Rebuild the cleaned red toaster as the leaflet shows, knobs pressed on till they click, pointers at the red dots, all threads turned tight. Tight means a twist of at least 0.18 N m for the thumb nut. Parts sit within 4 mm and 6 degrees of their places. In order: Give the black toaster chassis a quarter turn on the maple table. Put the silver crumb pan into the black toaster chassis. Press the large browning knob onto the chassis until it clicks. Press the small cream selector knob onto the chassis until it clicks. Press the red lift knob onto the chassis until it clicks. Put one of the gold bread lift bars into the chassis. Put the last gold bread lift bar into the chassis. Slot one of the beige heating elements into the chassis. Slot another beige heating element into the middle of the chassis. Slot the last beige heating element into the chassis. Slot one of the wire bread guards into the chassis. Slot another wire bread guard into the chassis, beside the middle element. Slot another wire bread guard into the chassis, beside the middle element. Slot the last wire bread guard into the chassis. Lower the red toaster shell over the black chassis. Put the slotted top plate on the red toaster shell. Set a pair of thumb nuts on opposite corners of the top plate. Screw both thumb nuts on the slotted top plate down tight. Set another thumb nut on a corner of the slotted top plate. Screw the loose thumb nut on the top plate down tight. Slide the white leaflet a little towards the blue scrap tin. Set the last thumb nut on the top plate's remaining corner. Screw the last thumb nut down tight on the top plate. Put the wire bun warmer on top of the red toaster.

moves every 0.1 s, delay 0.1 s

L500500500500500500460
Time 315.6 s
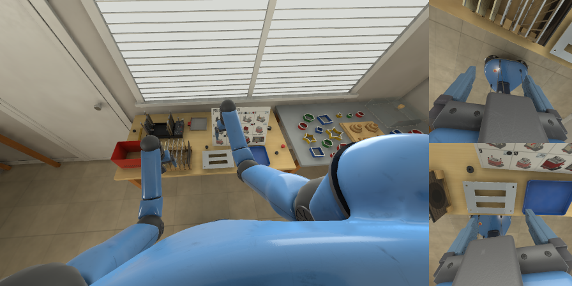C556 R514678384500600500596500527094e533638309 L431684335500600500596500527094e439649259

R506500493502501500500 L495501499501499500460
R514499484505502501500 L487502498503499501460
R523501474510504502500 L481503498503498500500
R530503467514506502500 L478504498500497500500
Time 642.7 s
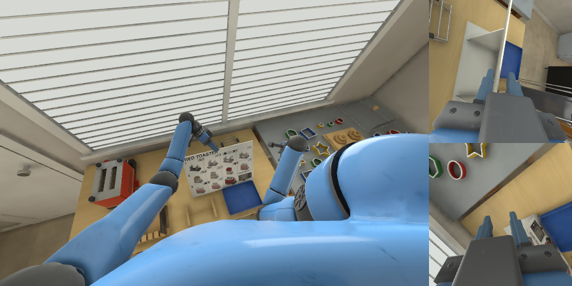C556 R593681350514595527481529406036e550653267 L499669357563573474524450417028e451628293

L488486504
L492490503
L496495501
L499498500
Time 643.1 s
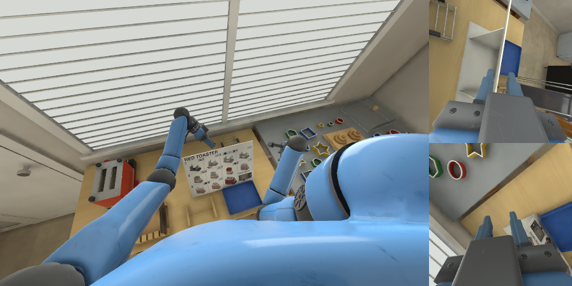C556 R593681350514595527481529406036e550653268 L496665359563573474524450416028e450627295

hold
hold
R512501501498497500510 L487501498501499501500
R524503502495493500500 L473502498501498503500
R532507503493489500500 L462505501502495507500
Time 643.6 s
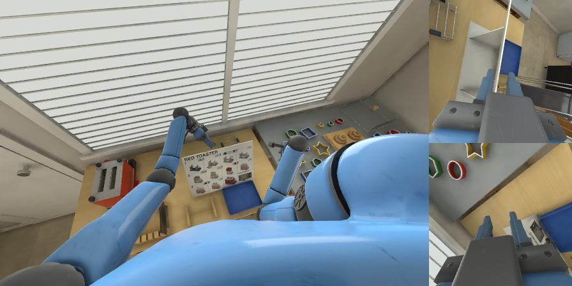C556 R596682350513596525484527405036e553653271 L491665358562574475525451416028e447629293

R537513503492487500500 L454508505503492511500
R538518502491486500500 L452510507503490514500
R537521501491486500500 L453512506504489514500
R532522500492487501500 L454512503504489513500
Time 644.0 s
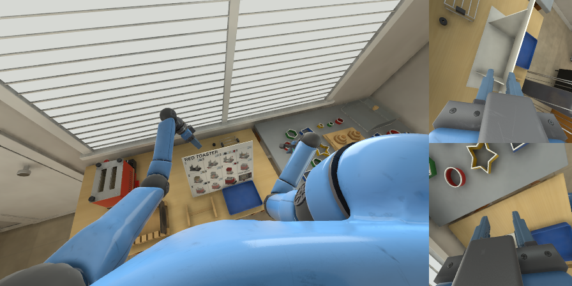C556 R614690351507599513506512401046e563650281 L469670361549586488546463419028e441633289

R526522499494489501500 L454511499504489513500
R518517499496492500500 L454510495505488513500
R511511499497495500500 L454511491505488513500
R505505499 L454510486505488513500
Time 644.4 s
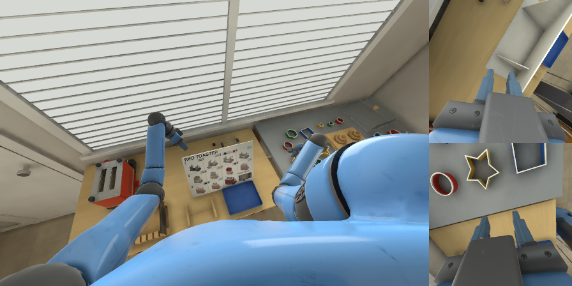C556 R622697351505600507519506402046e569647286 L451674360534594501564477426028e437639280

L454509481505488512500
R500500500 L455508476505488512500
L457508472505488512500
L459507469505488511500
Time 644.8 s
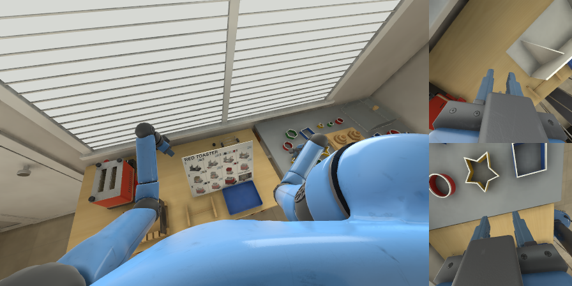C556 R624698351505600506520505402046e569647287 L428679349513598514581498441028e435646266

L461506467506489510500
L463505464506489509500
L464504463505489509500
L467502466505491508500
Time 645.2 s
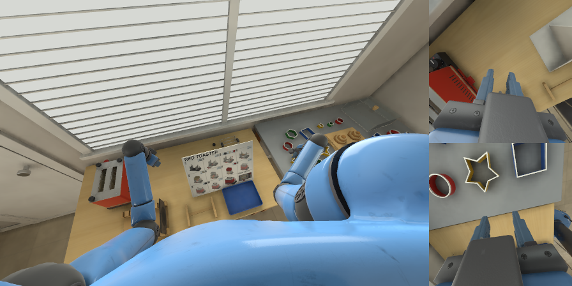C556 R623698351505600506520505402046e569647287 L411681334496597524589515456028e436652248

L472502470504493506500
L479502479502496504500
L487501487
L494500494
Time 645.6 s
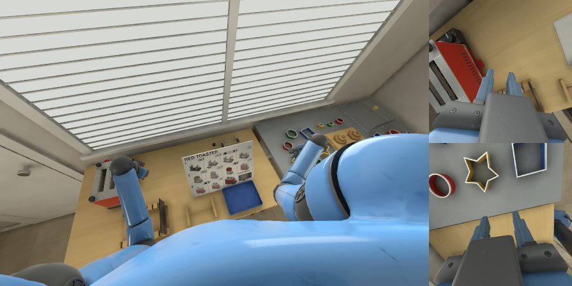C556 R623698351505600506520505402046e569647287 L402681324488595528590522463028e438653239

L498500499
hold
hold
hold
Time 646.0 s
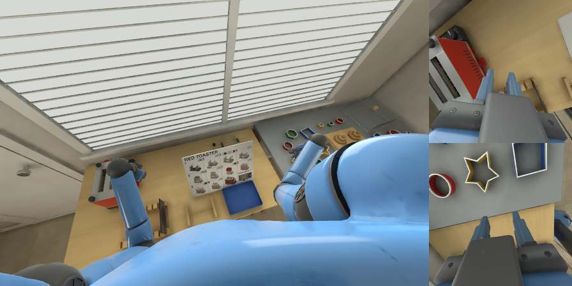C556 R623698351505600506520505402046e569647287 L401681323488595527590522463028e438653239

hold
hold
R501500500
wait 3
B500499502
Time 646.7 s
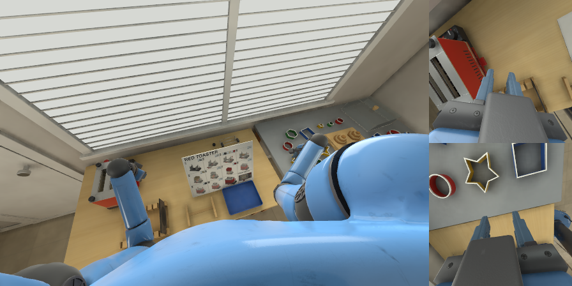C556 R624698351505600506520505402046e569646287 L401681323488595527590522463028e438653239

R500499500 B499498508
B497496517
B496495526
B495493535
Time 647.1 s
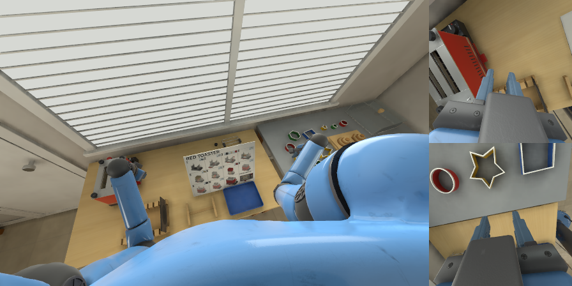C556 R624698351505600506520505402046e570646286 L401681323488596527590522463028e438653240

B494491543
B493489551
B492487557
B491486563
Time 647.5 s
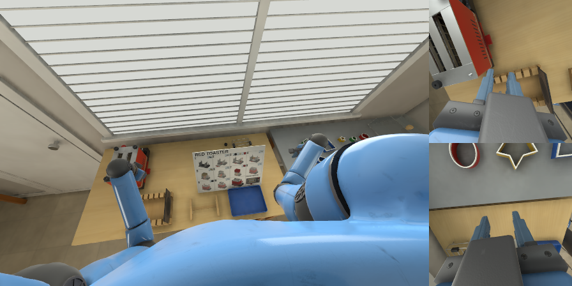C556 R624698351505600506520505402046e569646287 L401681323488596527590522463028e438653239

B491485568
B490484572
B489483576
B489483578
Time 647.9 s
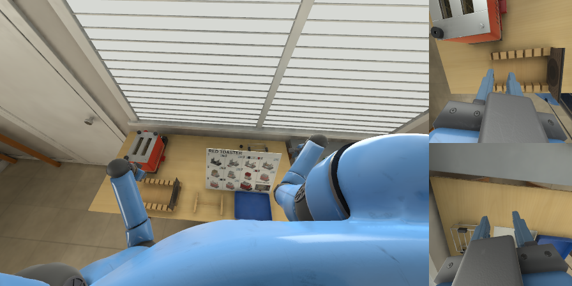C556 R624698351505600506520505402046e570646285 L401681323488596527590522463028e438653241

B490483580
B490483580
B490483578
B490483575
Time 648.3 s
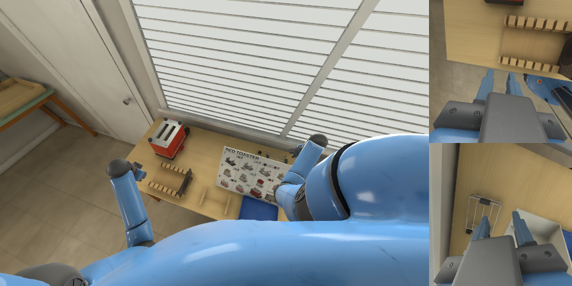C556 R624698351505600506520505402046e570646285 L401681323488595527590522463028e438653241

B490484573
B490485570
B491486564
B492487558
